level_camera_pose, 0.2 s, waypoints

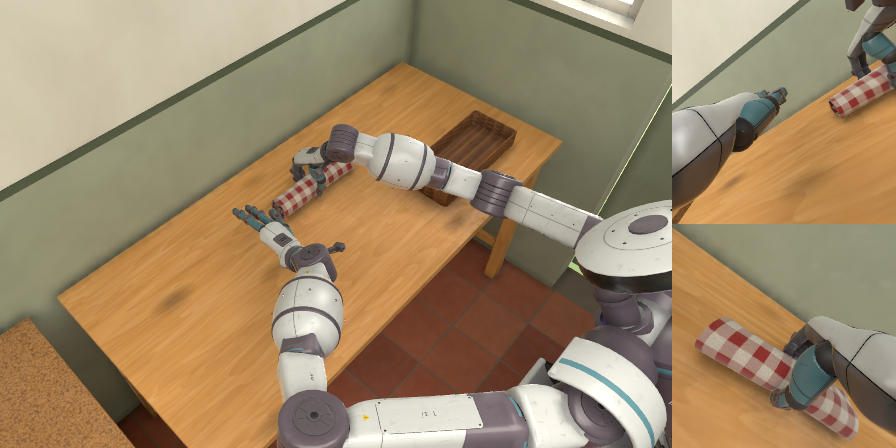R -81 1217 1176, 0 100 0, -76 0 65, 56, tips 21 17 153, 30 93 154, 6 94 155. L -177 1167 884, -33 89 32, 63 46 -62, 35, tips 72 -128 92, 37 -178 119, 6 -190 126. Base. Camera 1246, 0 77 64, 100 0 0
R480804544500600500424500565056t500500500i500500500m500500500 L456792471467589532563546438035t500500500i500500500m500500500 B500500500

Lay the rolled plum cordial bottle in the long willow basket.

R480804544500600500424500565040t503532494i500481496m500489497 L456792471466589532563546438036t501500500
